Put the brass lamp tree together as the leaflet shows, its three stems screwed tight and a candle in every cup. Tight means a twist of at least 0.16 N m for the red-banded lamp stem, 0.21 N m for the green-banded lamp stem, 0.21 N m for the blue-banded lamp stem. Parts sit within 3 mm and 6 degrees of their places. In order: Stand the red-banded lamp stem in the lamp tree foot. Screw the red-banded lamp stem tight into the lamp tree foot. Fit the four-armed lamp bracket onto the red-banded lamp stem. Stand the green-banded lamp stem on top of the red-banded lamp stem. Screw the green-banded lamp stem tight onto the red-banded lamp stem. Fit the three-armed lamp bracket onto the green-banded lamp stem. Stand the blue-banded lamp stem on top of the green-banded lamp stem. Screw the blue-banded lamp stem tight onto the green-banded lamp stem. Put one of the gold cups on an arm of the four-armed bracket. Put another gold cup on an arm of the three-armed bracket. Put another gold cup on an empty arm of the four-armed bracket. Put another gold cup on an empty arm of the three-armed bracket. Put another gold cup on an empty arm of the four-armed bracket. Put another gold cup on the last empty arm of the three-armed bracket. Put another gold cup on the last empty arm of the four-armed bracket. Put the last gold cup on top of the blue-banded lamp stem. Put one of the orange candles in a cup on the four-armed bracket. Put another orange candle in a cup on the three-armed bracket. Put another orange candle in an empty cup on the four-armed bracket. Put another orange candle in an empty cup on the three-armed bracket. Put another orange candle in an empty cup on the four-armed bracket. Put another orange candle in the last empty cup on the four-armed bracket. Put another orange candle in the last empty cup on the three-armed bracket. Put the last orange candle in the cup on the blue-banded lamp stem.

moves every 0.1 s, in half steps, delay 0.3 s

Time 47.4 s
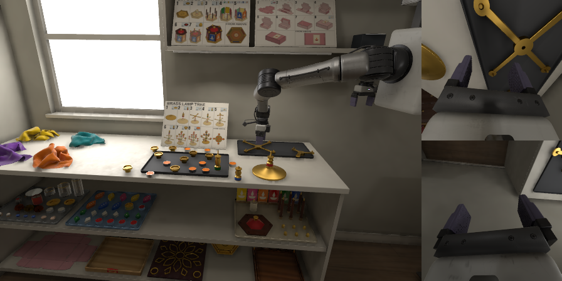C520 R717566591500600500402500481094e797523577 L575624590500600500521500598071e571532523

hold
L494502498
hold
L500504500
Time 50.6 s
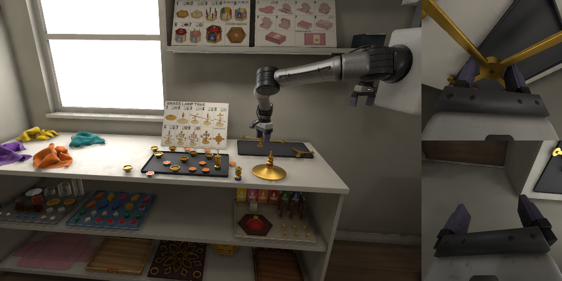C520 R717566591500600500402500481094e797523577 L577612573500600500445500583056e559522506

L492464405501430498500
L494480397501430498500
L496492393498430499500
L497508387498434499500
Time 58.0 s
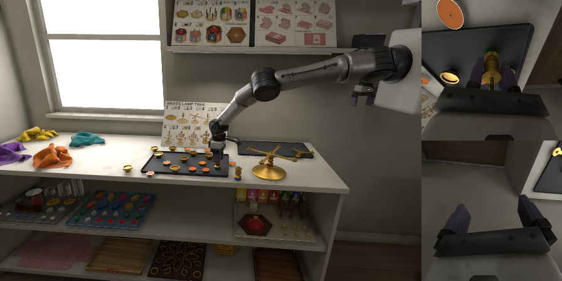C520 R717566591500600500402500481094e797523577 L511625526501600500468500405031e552523481

L584420488500450500500
L595432485501444498500
L604444484501438498500
L607452483501436498500
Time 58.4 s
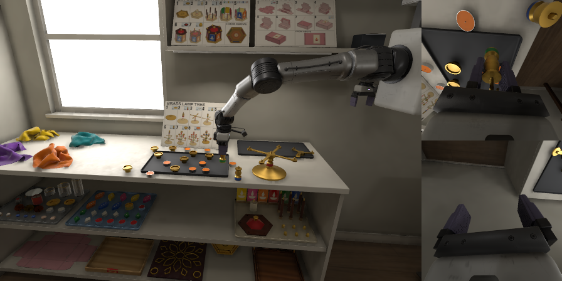C520 R717566591500600500402500481094e797523577 L523608524499600500495500400031e550512465

L611456484501438498500
L612460487501442498500
L613468489501448498500
L610480492499456497500
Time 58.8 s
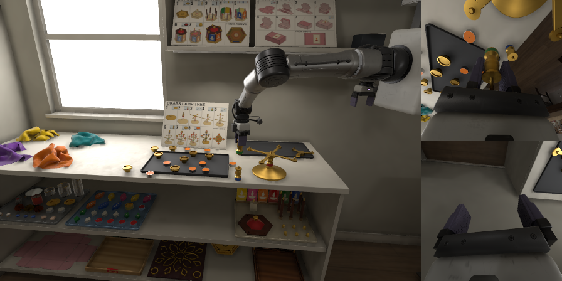C520 R717566591500600500402500481094e797523577 L546598521500600501539501408031e552507452

L594496496498474499500
L571508496500490500500
L539508498
hold
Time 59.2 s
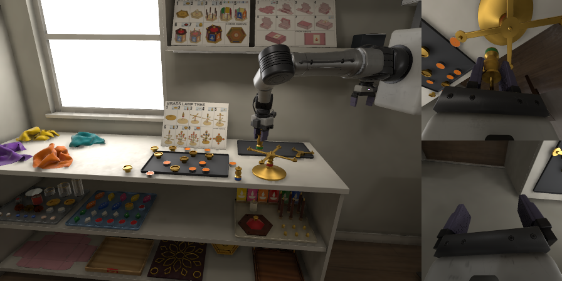C520 R717566591500600500402500481094e797523577 L566593519500600500564500423031e552506450

L500498500
hold
L502498501
L508498507
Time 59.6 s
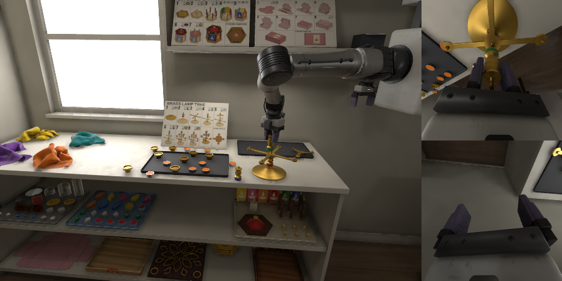C520 R717566591500600500402500481094e797523577 L573595518500600501566501425031e552507451

L515500513
L513502513
L508502509
L501502503
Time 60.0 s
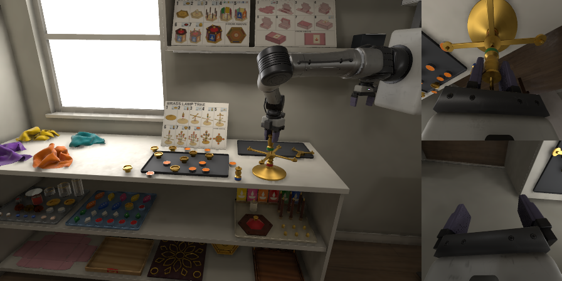C520 R717566591500600500402500481094e797523577 L575595520500600501566501424031e551507453

L500506500
L500508500
L500508500
L500508500
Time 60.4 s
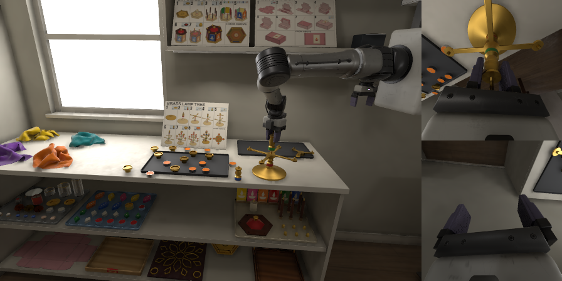C520 R717566591500600500402500481094e797523577 L576596521500600501566501425031e551508455

L500508500
L500508500
L499508502
hold
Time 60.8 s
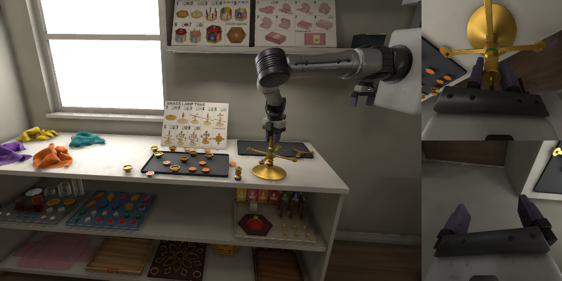C520 R717566591500600500402500481094e797523577 L576598521500600501566501424031e551509456

L498500499
hold
hold
L500500500500546500500
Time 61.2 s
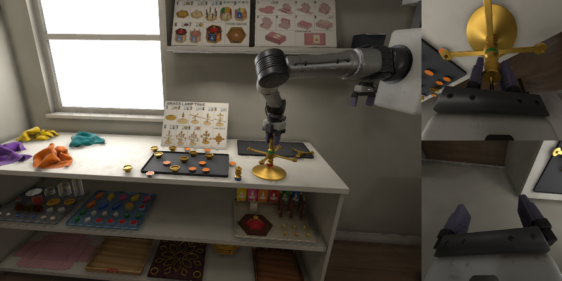C520 R717566591500600500402500481094e797523577 L576600521500600501566500424031e551509456

L500500500500590500500
L500500500500610500500
L498500499500610500500
L498500499500610500500
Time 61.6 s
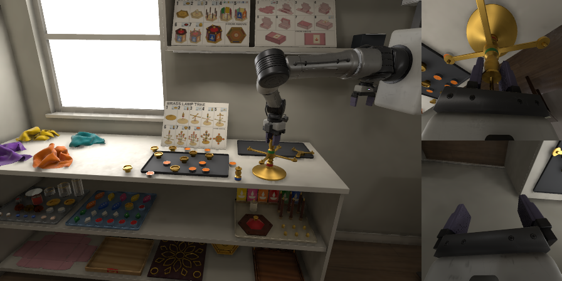C520 R717566591500600500402500481094e797523577 L576600521500600500529500404031e551509456

L500500500500612500500
L500500500500612500500
L500500500500612500500
L500500500500612500500
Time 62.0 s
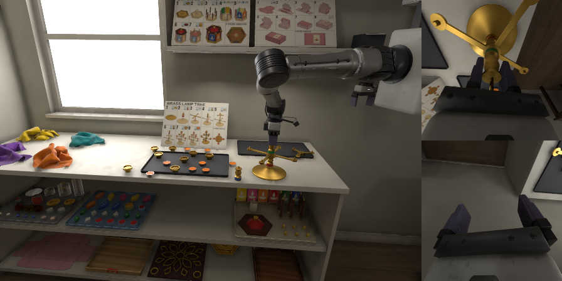C520 R717566591500600500402500481094e797523577 L576600521501600500459500409031e551509457

L500500500500612500500
L499500502500610500500
L499500502500610500500
L500500500502612501500
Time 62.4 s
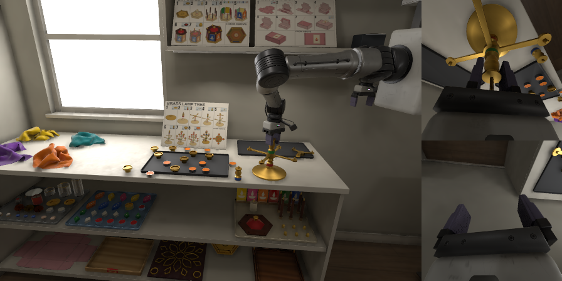C520 R717566591500600500402500481094e797523577 L576600521500600499405500468031e551509457

L500500500502612501500
L500500500500612500500
L500500500500612500500
L500500500500610500500
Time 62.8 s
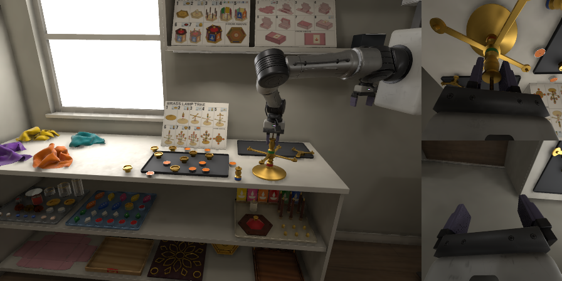C520 R717566591500600500402500481094e797523577 L576600521500600500412500547031e551509457

L500500500500610500500
L500500500500612500500
L502500501500612500500
L502500501500612500500
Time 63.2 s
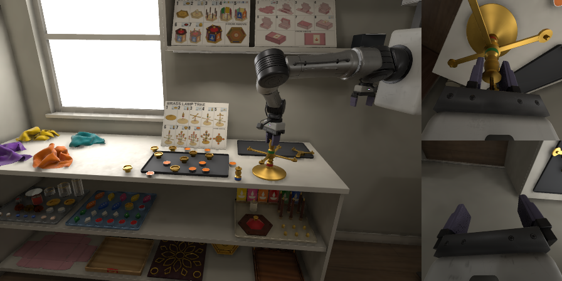C520 R717566591500600500402500481094e797523577 L576600521500600499474500597031e551509457

L500500500500610500500
L500500500500610500500
L500500500500604500500
L500500500500566500500
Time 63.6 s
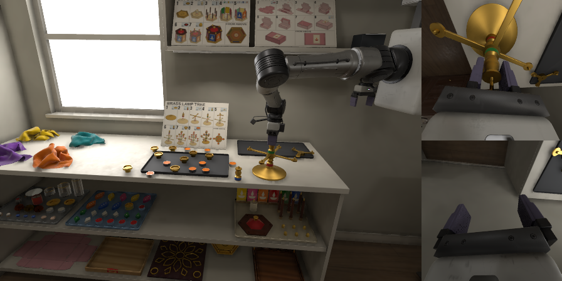C520 R717566591500600500402500481094e797523577 L576600521499600500553501585031e551509457

L500500500500526500500
hold
hold
L500502500500500500514
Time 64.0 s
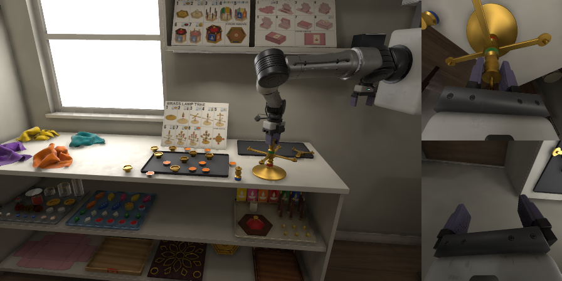C520 R717566591500600500402500481094e797523577 L576600521499600500587501549031e551509457

L500502500500500500510
hold
hold
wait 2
L500498500500492500500
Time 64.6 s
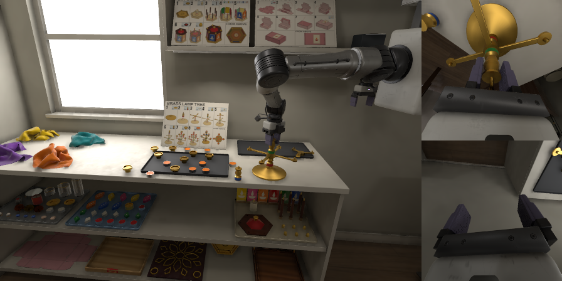C520 R717566591500600500402500481094e797523577 L576600521499600500587501549041e551509457

L500498500500454500500
L501500498500414500500
L501500498500394500500
L500500500500388500500
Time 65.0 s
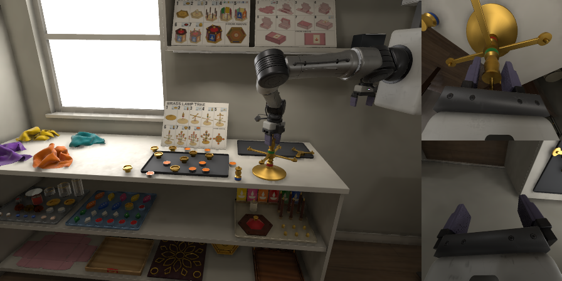C520 R717566591500600500402500481094e797523577 L576600521499600500584501554041e551509457

L500500500500388500500
L500500500500388500500
L500500500500388500500
L500500500500390500500
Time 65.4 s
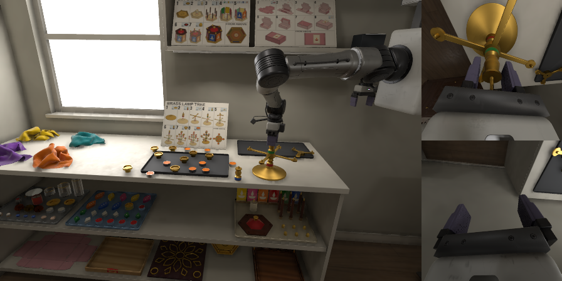C520 R717566591500600500402500481094e797523577 L576600521499600500512500599041e551509457

L500500500500390500500
L500500500500388500500
L500500500500388500500
L500500500500390500500
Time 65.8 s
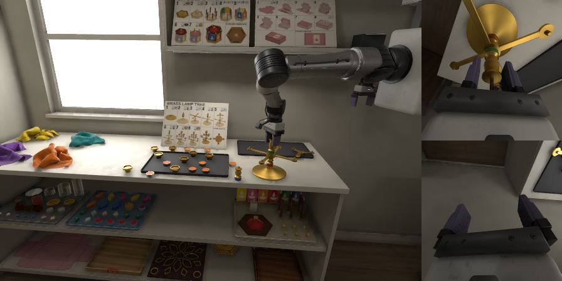C520 R717566591500600500402500481094e797523577 L576600521500600500444500583041e551509457

L500500500500390500500
L500500500500390500500
L500500500500388500500
L500500500500388500500
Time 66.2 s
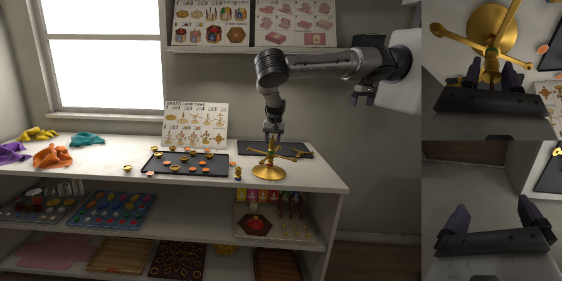C520 R717566591500600500402500481094e797523577 L576600521500600500400500506041e551509457

L500500500500388500500
L500500500501390498500
L500500500501390498500
L500500500500390500500
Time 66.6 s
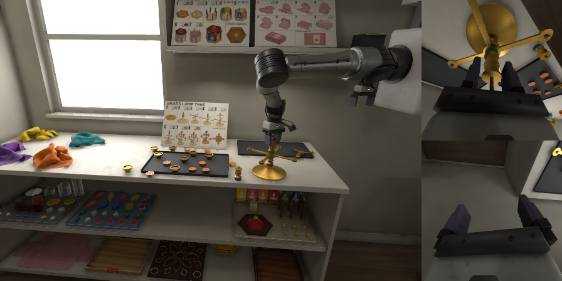C520 R717566591500600500402500481094e797523577 L576600521500600500428500431041e551509457

L502500501500388500500
L502500501500388500500
L500500500498388499500
L498500499498396499500
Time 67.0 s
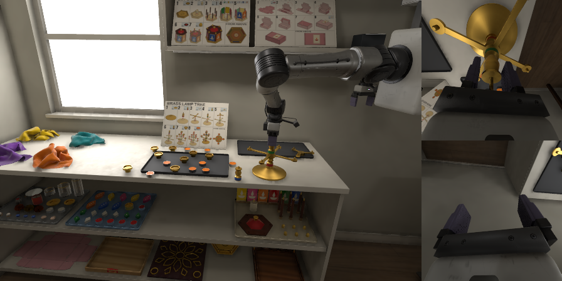C520 R717566591500600500402500481094e797523577 L576600521500600501501501400041e551509457

L500500500500436500500
L500500500502476501500
hold
hold
